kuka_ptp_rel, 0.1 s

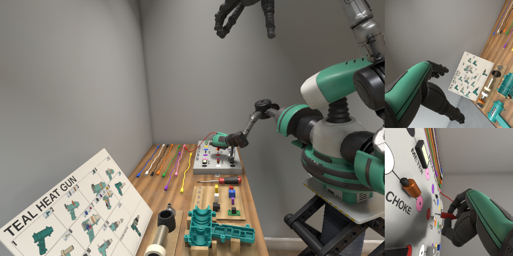R joints 49 97 -56 142 17 -111 60, 347 -490 79, -23 -77 -59, 85 -45 26, 2, tips 18 34 106, 19 57 108, 6 44 66, -10 42 58, -21 41 53. L joints 151 16 -64 42 86 -106 -15, 477 135 598, 33 20 -92, -73 68 -12, 96, tips 15 12 123, 21 -106 124, 4 -106 125, -13 -107 122, -28 -104 102. Torso joints 210. Base. Camera 717 664 536, -19 -94 -27, -98 21 -5

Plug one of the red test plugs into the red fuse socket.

R: PTP_REL {A1 -0.08, A2 -0.26, A3 -0.01, A4 -0.22, A5 -0.15, A6 -0.25, A7 0.01}
R: GRIP(0.0)
